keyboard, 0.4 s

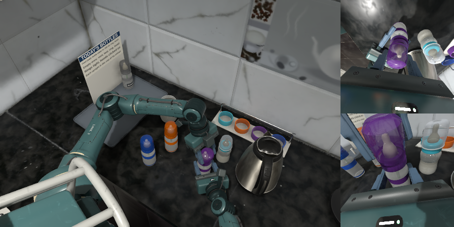R 108 929 527, -20 26 94, 98 0 21, 53. L 112 853 514, 24 94 -22, 77 -5 64, 50. Base. Camera 998, -2 77 64, 100 2 0

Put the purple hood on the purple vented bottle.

R> x7 L> a4 w8 k1 l1 x3
